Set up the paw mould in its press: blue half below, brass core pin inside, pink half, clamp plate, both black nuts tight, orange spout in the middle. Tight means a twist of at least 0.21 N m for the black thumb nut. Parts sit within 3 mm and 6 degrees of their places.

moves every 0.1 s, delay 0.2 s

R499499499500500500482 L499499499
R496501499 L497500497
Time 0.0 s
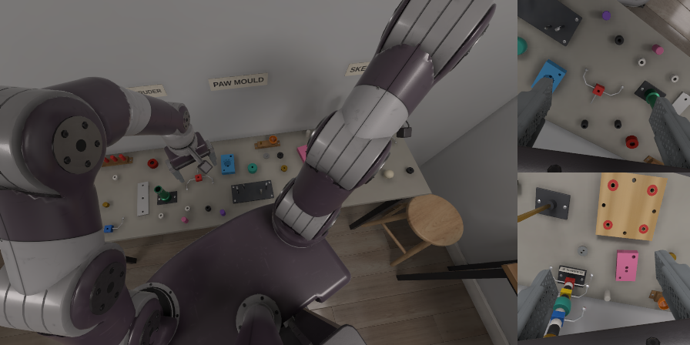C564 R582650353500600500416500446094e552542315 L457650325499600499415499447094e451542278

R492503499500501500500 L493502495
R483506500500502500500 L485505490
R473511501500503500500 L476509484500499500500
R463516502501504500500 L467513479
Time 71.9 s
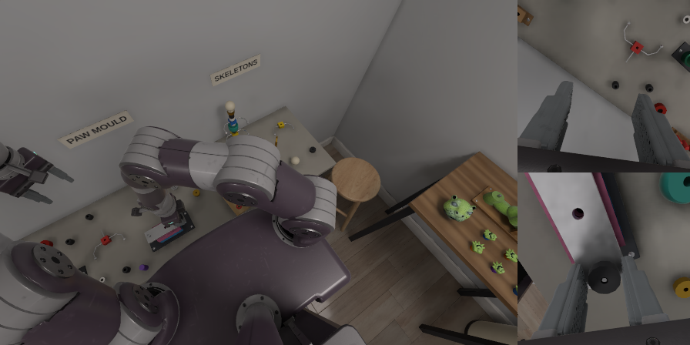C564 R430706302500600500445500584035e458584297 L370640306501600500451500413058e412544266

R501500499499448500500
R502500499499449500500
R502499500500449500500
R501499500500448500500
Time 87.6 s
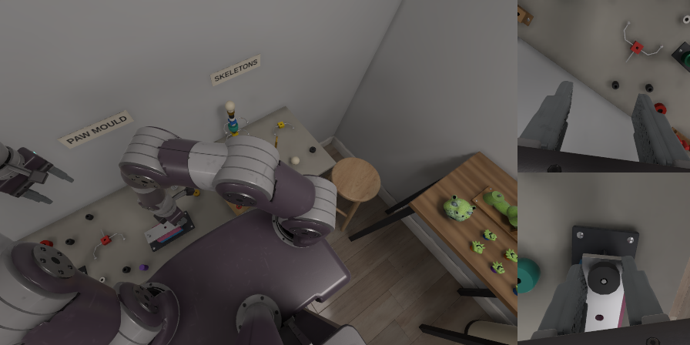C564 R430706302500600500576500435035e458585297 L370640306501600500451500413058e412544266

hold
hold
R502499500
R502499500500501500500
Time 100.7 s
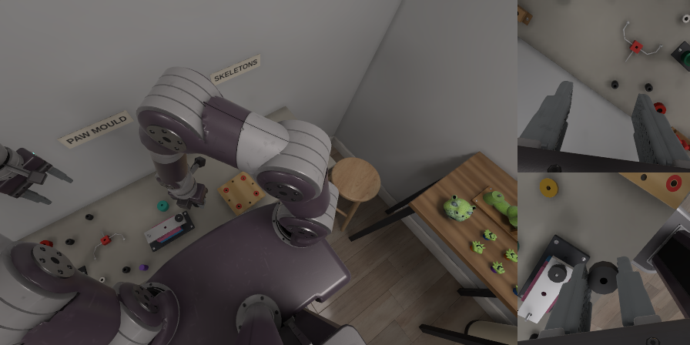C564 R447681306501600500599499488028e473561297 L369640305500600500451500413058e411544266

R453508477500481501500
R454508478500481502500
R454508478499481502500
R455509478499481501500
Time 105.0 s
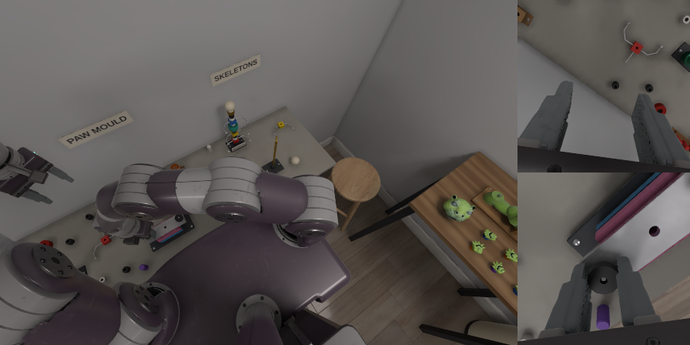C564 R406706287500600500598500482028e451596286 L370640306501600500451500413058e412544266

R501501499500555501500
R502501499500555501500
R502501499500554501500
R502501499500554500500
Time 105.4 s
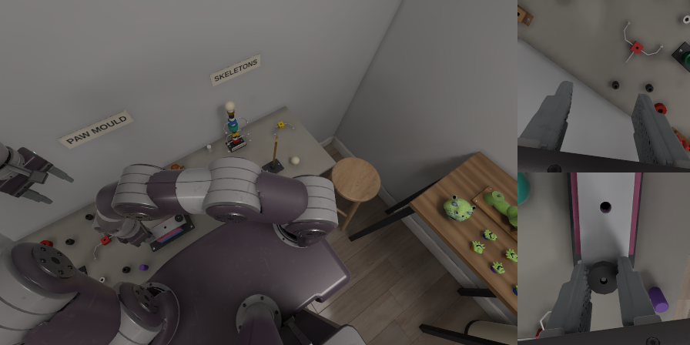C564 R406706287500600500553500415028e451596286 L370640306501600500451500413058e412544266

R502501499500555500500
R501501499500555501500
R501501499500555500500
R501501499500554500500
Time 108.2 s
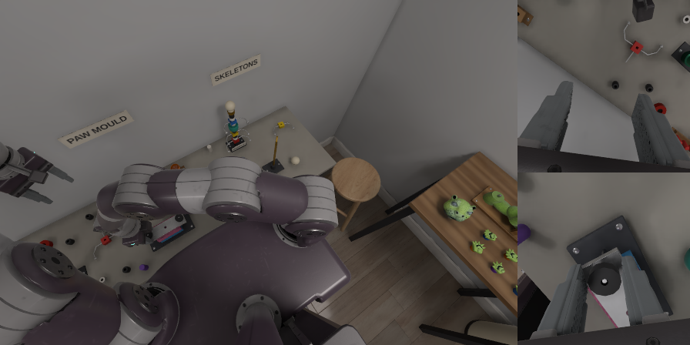C564 R406706287500600500471500596036e452596286 L370640306501600500451500413058e412544266

R501498500500451500500
R501498499500447500500
R502498499500447500500
R502498500500446500500
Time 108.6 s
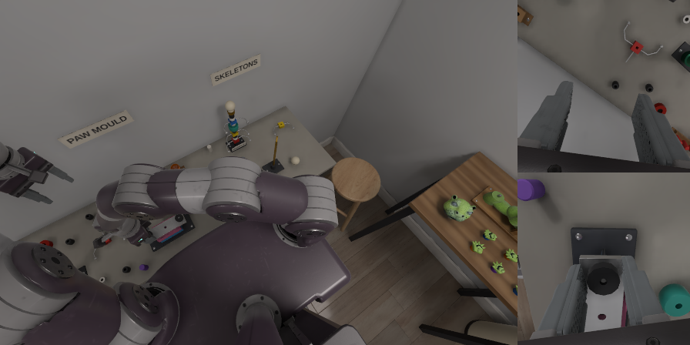C564 R406706287500600500417500556036e452596286 L370640306501600500451500413058e412544266

R502499500500446500500
R501499500500447500500
R501499500500445500500
R501499500500445500500
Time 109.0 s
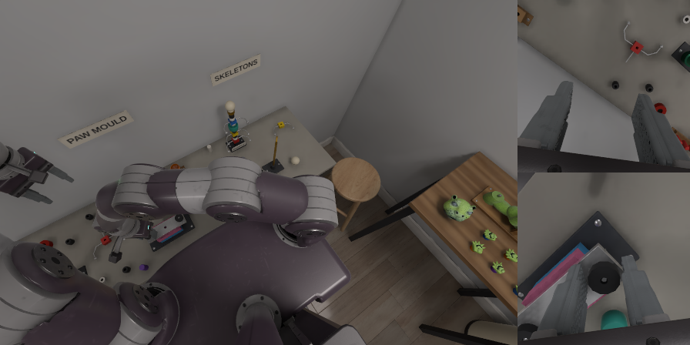C564 R406706287500600500402500478036e452596286 L370640306501600500451500413058e412544266

R502499500500446500500
R502499500500446500500
R501499500500446500500
R501499499500446500500
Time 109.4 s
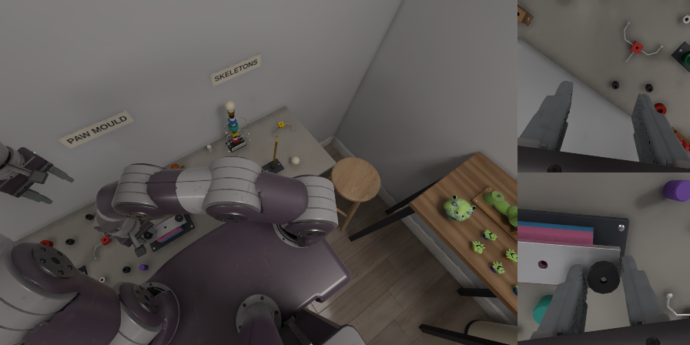C564 R406706287500600500450500413036e452595286 L370640306501600500451500413058e412544266

R501499499500447500500
R501499500500446500500
R501499500500446500500
R501500500500446500500
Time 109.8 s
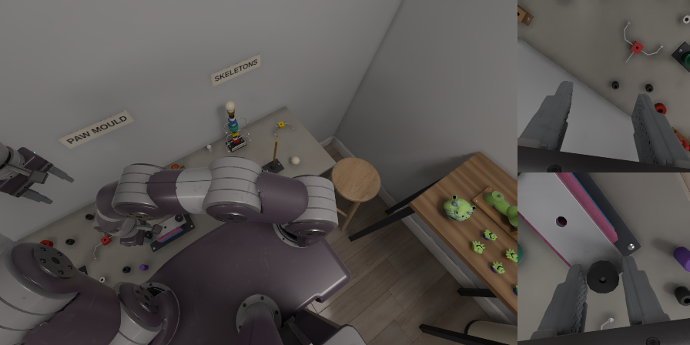C564 R406706287500600500530500405036e452595286 L370640306501600500451500413058e412544266

R502500500500446500500
R502499500500446501500
R501499499500446501500
R501499499501446500500
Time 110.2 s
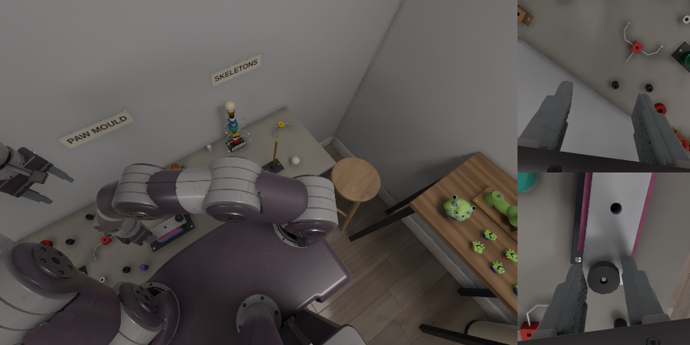C564 R406706287500600500590500457036e452595286 L370640306501600500451500413058e412544266

R501499500501445500500
R501499500500446500500
R501499500500446500500
R502499500500446500500
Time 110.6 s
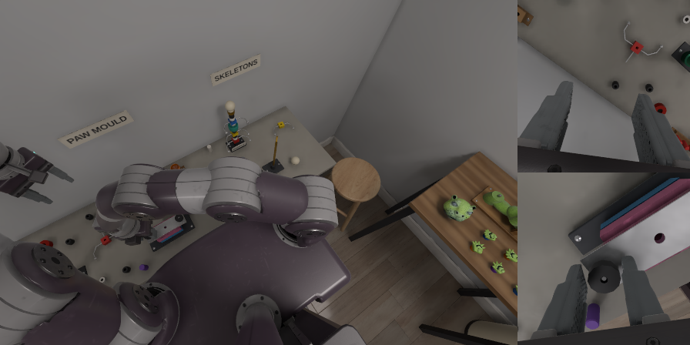C564 R406706287500600500593500536036e452596286 L370640306501600500451501413058e412544266

R502499500500448500500
R501499499500457500500
R501499499500469501500
R501499500500484501500
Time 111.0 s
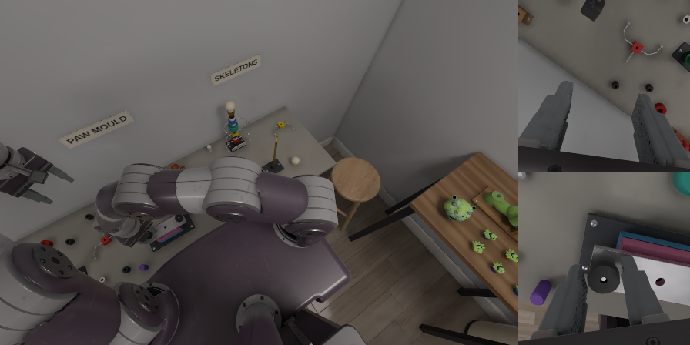C564 R406706287500600500543500590036e452596286 L370640306501600500451500413058e412544266

R501499500500495500500
hold
R502499500500500500465
hold
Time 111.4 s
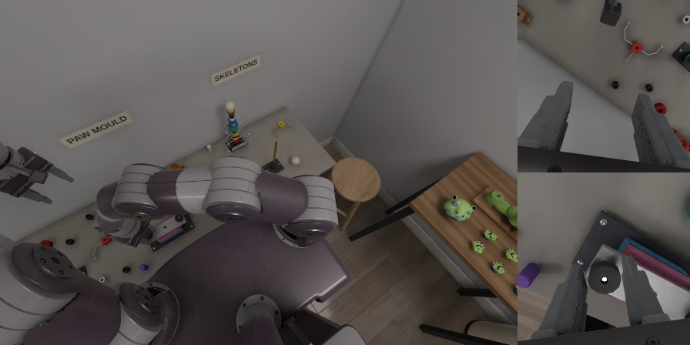C564 R406706287500600500529500596036e452596286 L370640306501600500451500413058e412544266

R501499499
hold
R501499499500502500500
R501499499500512500500
R501499499500524500500
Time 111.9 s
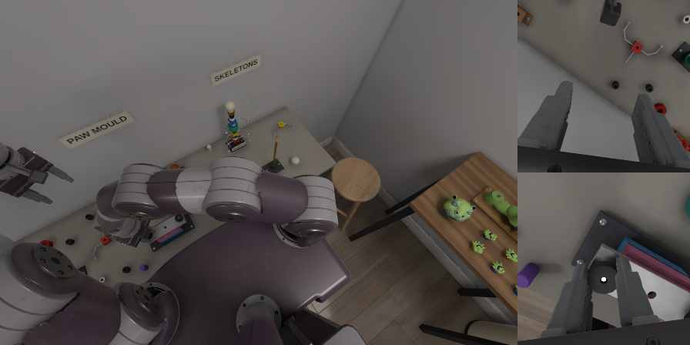C564 R406706287500600500529500596026e452595286 L370640306501600500451500413058e412544266

R501499499500538500500
R501499499500549501500
R501499499500553501500
R501499499500555500500
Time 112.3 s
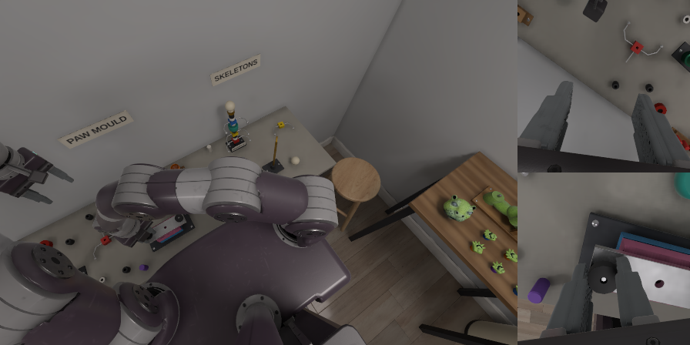C564 R406706287500600500567500574026e452595286 L370640306501600500451500413058e412544266

R501499499500555500500
R501499499500555501500
R501499499500555501500
R501499499500555500500
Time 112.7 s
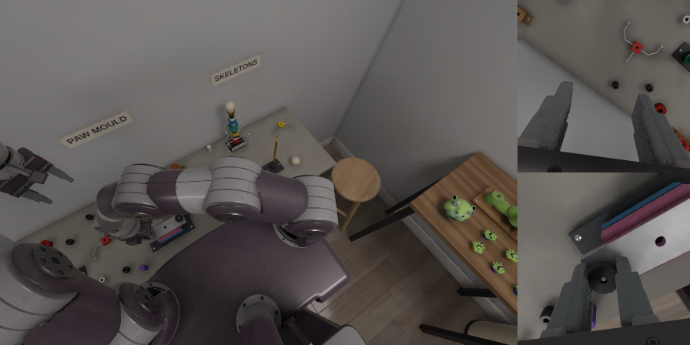C564 R406706287500600500600500502026e452595286 L370640306501600500451500413058e412544266

R501499499500555500500
R501499499500555501500
R501499499500555501500
R501499499500555501500
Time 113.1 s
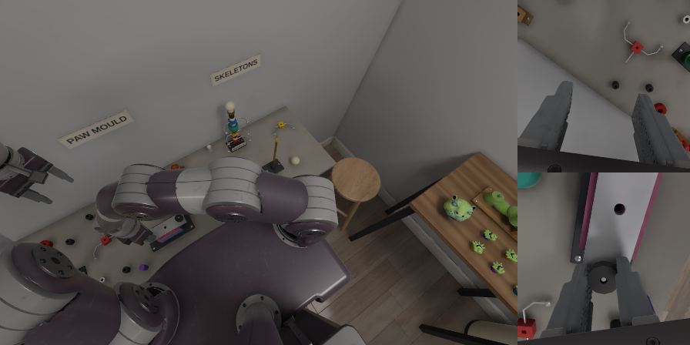C564 R406706287500600500569500428026e452596286 L370640306501600500451500413058e412544266

R501499499500555501500
R501499499500555501500
R501499499500554501500
R501499499500554500500
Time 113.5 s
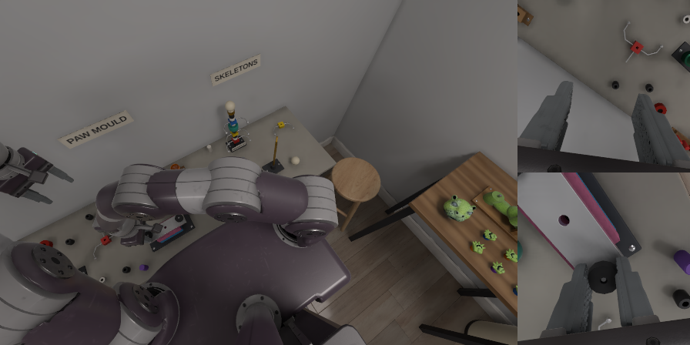C564 R406706287500600500493500400026e452596286 L370640306501600500451500413058e412544266

R501499499500554500500
R501499499500555501500
R501499499500555501500
R501499499500556500500
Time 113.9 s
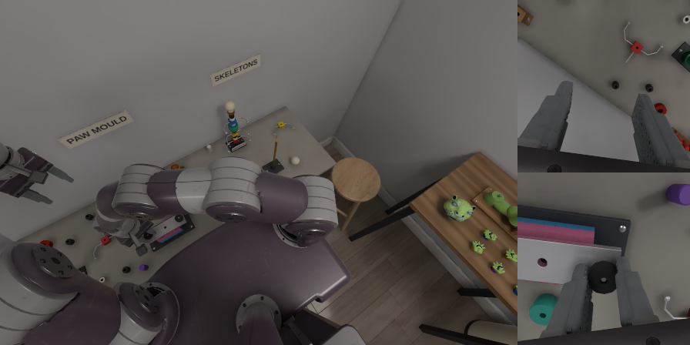C564 R406706287501600500423500437026e452596286 L370640306501600500451500413058e412544266

R501499499500555500500
R501499499500555500500
R501499499500555500500
R501499499500555500500
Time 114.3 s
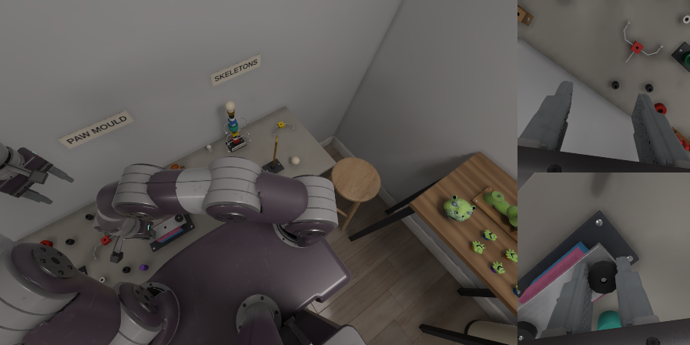C564 R406706287500600500401500514026e452596286 L370640306501600500451500413058e412544266

R501499499500554500500
R501499499500552500500
R501499499500544500500
R501499499500531500500
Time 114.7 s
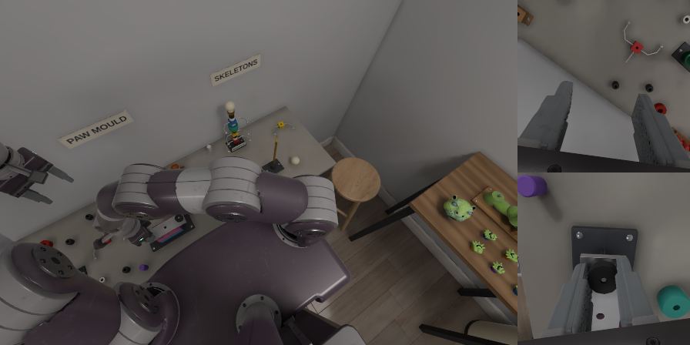C564 R406706287500600500443500582026e452596286 L370640306501600500451500413058e412544266

R501499499500517500500
hold
hold
R501499499500500500510
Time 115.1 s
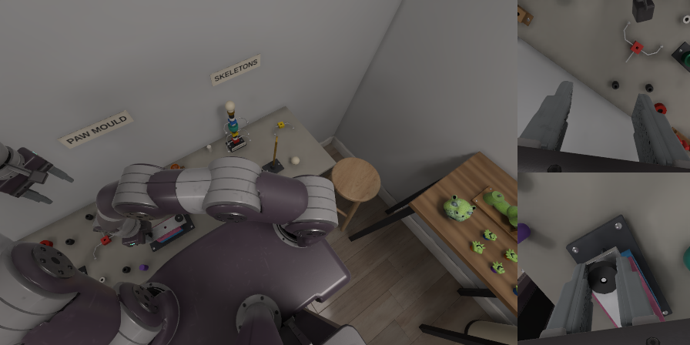C564 R406706287500600500479500598026e452596286 L370640306501600500451500413058e412544266

R501499499500500500509
hold
hold
R502499500500498500500
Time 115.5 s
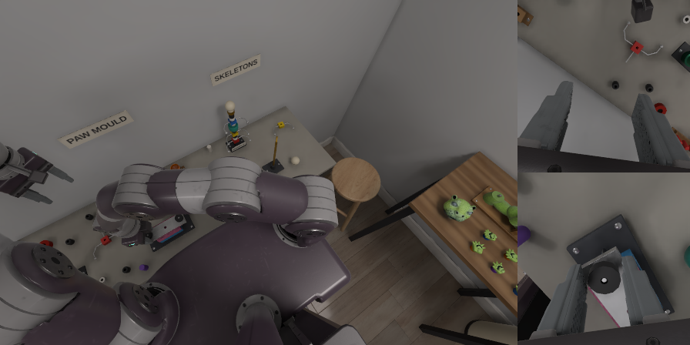C564 R406706287500600500479500598036e452596286 L370640306501600500451501413058e412544266

R502499500500489500500
R501499500500477500500
R501499500500464500500
R501499500500454500500
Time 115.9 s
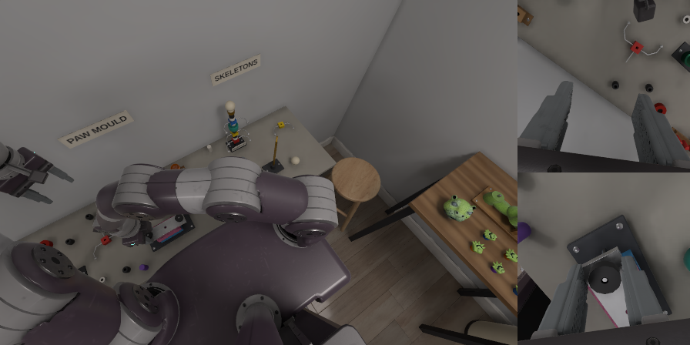C564 R406706287500600500467500594035e452596286 L370640306501600500451500413058e412544266

R501499500500450500500
R502499500500449500500
R502499500500448500500
R501499500500449500500
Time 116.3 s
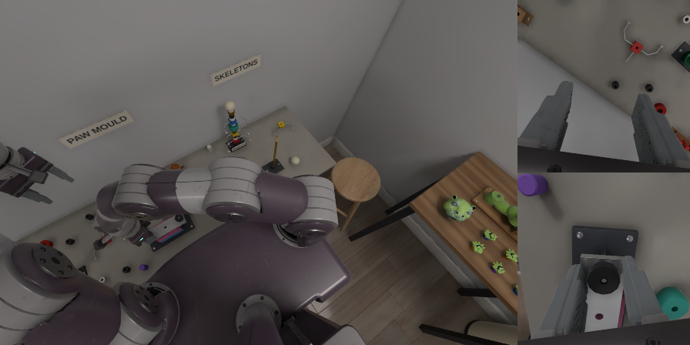C564 R406706287501600500414500552035e452596286 L370640306501600500451500413058e412544266

R501499499500448500500
R501499499500448500500
R501499500500449500500
R501499500500448500500
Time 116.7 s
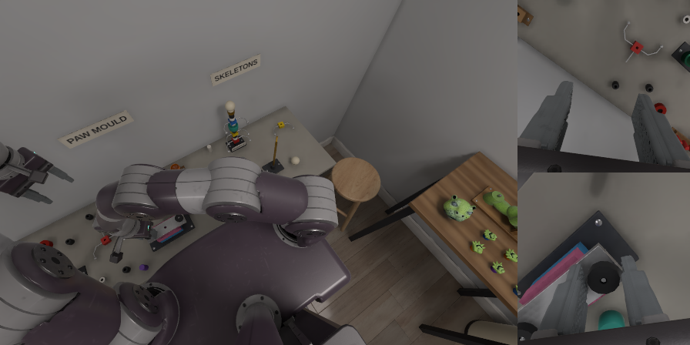C564 R406706287500600500403500476035e452596286 L370640306501600500451500413058e412544266

R502499500500448500500
R502499500500448500500
R501499500500449500500
R501499500500449500500
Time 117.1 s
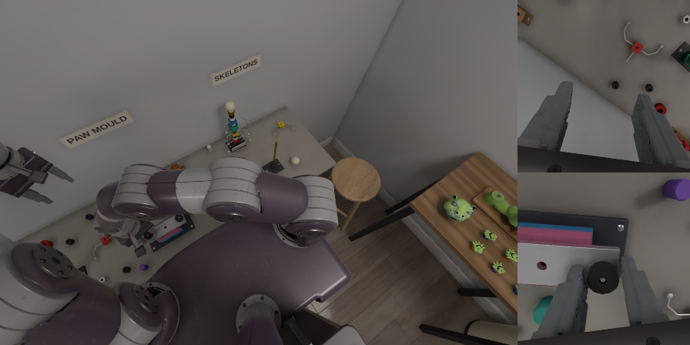C564 R406706287500600500449500414035e452596286 L370640306501600500451500413058e412544266

R501499500500449500500
R501499499500448500500
R501499499501448500500
R502499500501449500500
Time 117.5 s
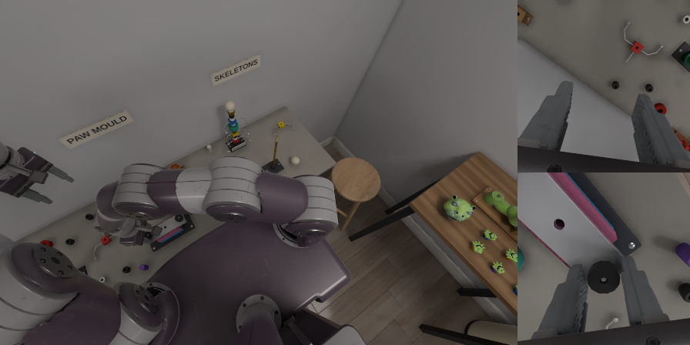C564 R406706287500600500524500403035e452596286 L370640306501600500451500413058e412544266

R502499500500449500500
R501499500500449500500
R501499500500448500500
R501499500500448500500
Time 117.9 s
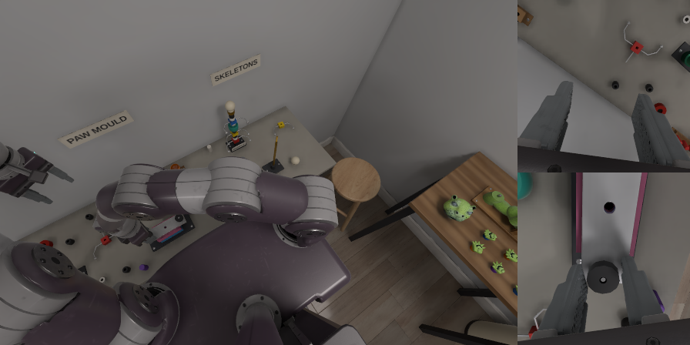C564 R406706287500600500585500448035e452596286 L370640306501600500451500413058e412544266

R501499500500448500500
R501499499500449500500
R502499499500448500500
R502499500500450501500
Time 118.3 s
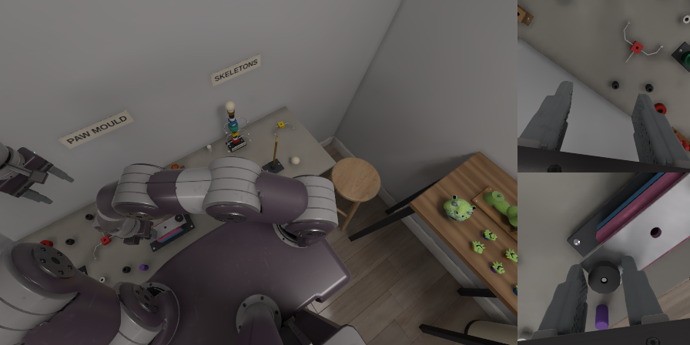C564 R406706287500600500597500524035e452596286 L370640306501600500451500413058e412544266

R501499500500460501500
R501499500500471500500
R501499499500484500500
hold
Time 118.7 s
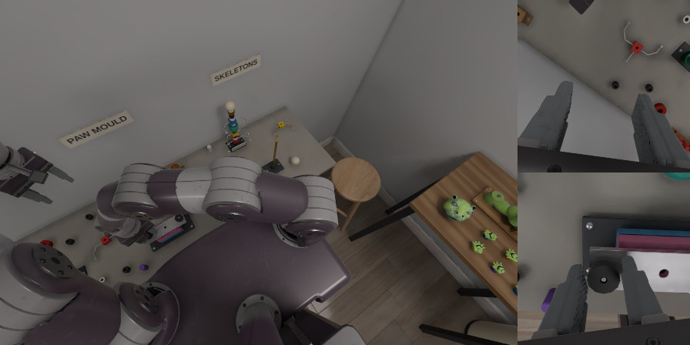C564 R406706287500600500561500579035e452596286 L370640306501600500451500413058e412544266

hold
R502499500500501500465
hold
hold
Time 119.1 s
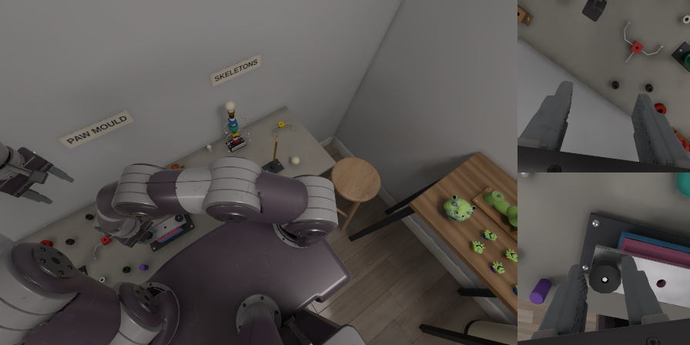C564 R406706287500600500554500584032e452595286 L370640306501600500451500413058e412544266

hold
R501499499500502500500
R501499499500511500500
R501499499500522500500
R501499499500535500500
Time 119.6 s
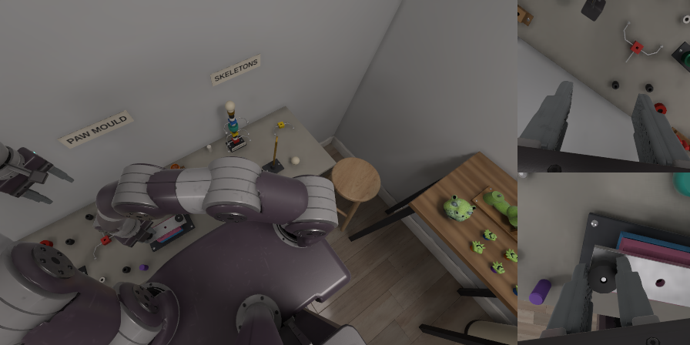C564 R406706287500600500557500582026e452596286 L370640306501600500451500413058e412544266

R501499500500546500500
R501499500500551500500
R501499500500552500500
R501499500500552500500
